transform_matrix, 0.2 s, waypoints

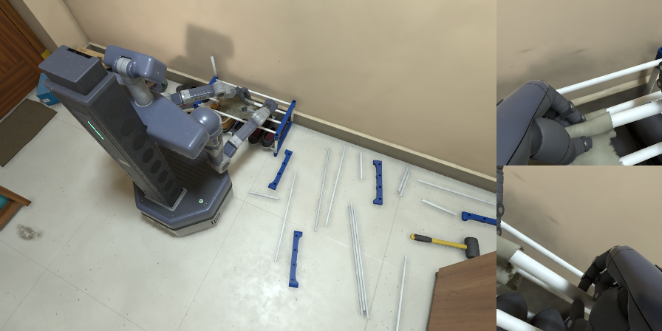R 592 -241 251, 40 4 -91, 92 0 40, 2, tips 18 34 106, 18 58 107, 6 45 63, -10 43 56, -22 42 51. L 588 -110 252, 1 -49 -87, -100 -2 0, 0, tips 15 -37 125, 21 -56 127, 4 -48 124, -12 -47 122, -27 -49 109. Base. Camera -406 -697 1586, 40 26 -88, 46 -89 -5
right matrix: -0.013 0.915 0.402 0.592 0.999 -0.002 0.039 -0.241 0.037 0.403 -0.915 0.251; gripper: 0.002; thumb: 0.018 0.034 0.106; index: 0.018 0.058 0.107; middle: 0.006 0.045 0.063; ring: -0.010 0.043 0.056; little: -0.022 0.042 0.051
left matrix: 0.021 -1.000 0.011 0.588 -0.870 -0.024 -0.493 -0.110 0.493 0.001 -0.870 0.252; gripper: 0.000; thumb: 0.015 -0.037 0.125; index: 0.021 -0.056 0.127; middle: 0.004 -0.048 0.124; ring: -0.012 -0.047 0.122; little: -0.027 -0.049 0.109
base: 0.000 0.000 0.000

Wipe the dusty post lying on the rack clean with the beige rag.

right matrix: -0.018 0.916 0.401 0.593 0.999 0.001 0.043 -0.217 0.039 0.402 -0.915 0.250; gripper: 0.000; thumb: 0.022 0.052 0.096; index: 0.023 0.039 0.096; little: -0.021 0.041 0.051
left matrix: 0.017 -1.000 0.011 0.588 -0.868 -0.020 -0.496 -0.112 0.496 -0.001 -0.868 0.253; thumb: 0.016 -0.054 0.119; index: 0.020 -0.043 0.122; middle: 0.004 -0.046 0.123; ring: -0.012 -0.046 0.122; little: -0.028 -0.049 0.109
